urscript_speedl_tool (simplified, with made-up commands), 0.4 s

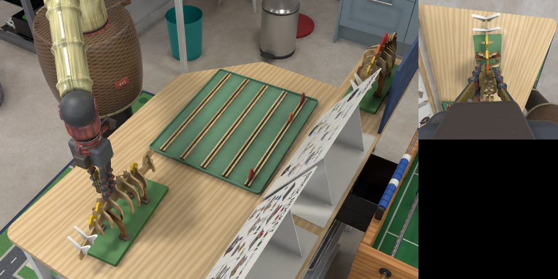R -310 967 798, 1 100 1, -90 0 43, 16. Base. Camera 1171, -2 71 71, 100 3 0

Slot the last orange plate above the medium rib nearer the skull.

speedl(in_tool([-0.071, -0.034, -0.133, 0.00, 0.01, 0.00]), a=5)
rq_move(224)
set_base([0.000, 0.000, 0.000])
